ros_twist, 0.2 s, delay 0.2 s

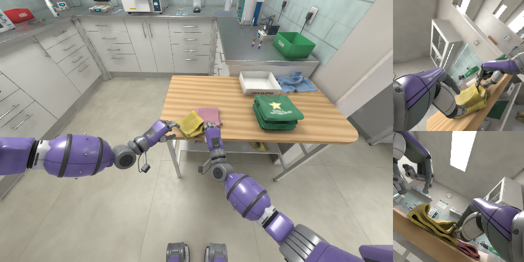R 561 -42 836, 91 19 -37, 36 8 93, 0, tips 15 38 125, 16 56 126, 6 43 72, -10 42 63. L 518 92 857, 55 -52 -65, -48 44 -76, 17, tips 15 -24 124, 15 -70 126, 6 -43 74, -10 -40 66. Base. Head 0 52. Camera 161 0 1310, 62 0 -78, 0 -100 0

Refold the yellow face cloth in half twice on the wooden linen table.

right_twist: {linear: {x: -0.027, y: -0.007, z: 0.006}, angular: {x: 0.00, y: 0.00, z: 0.00}}
right_gripper: {position: 0.003}
right_thumb: {thumb_x: -0.001, thumb_y: -0.005, thumb_z: 0.001}
right_index: {index_x: -0.003, index_y: 0.001, index_z: 0.005}
right_middle: {middle_x: 0.000, middle_y: 0.000, middle_z: 0.000}
right_ring: {ring_x: 0.000, ring_y: 0.000, ring_z: 0.000}
left_twist: {linear: {x: -0.009, y: 0.022, z: 0.042}, angular: {x: 0.13, y: 0.14, z: 0.09}}
left_gripper: {position: 0.017}
left_thumb: {thumb_x: 0.000, thumb_y: 0.000, thumb_z: 0.000}
left_index: {index_x: 0.000, index_y: 0.000, index_z: 0.000}
left_middle: {middle_x: 0.000, middle_y: 0.000, middle_z: 0.000}
left_ring: {ring_x: 0.000, ring_y: 0.000, ring_z: 0.000}
cmd_vel: {linear: {x: 0.000, y: 0.000}, angular: {z: 0.00}}
head: {pan: 0.00, tilt: 0.00}
